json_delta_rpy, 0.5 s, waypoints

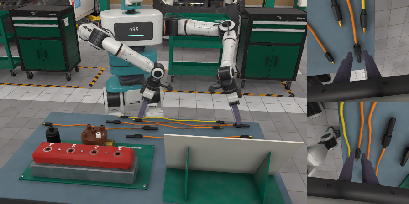R 383 -9 45, -13 -32 -94, 93 -38 0, 20. L 531 455 43, 10 33 -94, -95 30 0, 30. Base. Camera 1616 -183 759, -87 17 -46, 19 98 -1

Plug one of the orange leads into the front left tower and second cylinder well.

{"right": {"position": {"x": -5.0, "y": -12.6, "z": -31.1}, "rotation": {"roll": 0.0, "pitch": 0.0, "yaw": 0.5}}, "left": {"position": {"x": 1.3, "y": 0.6, "z": -28.2}}}
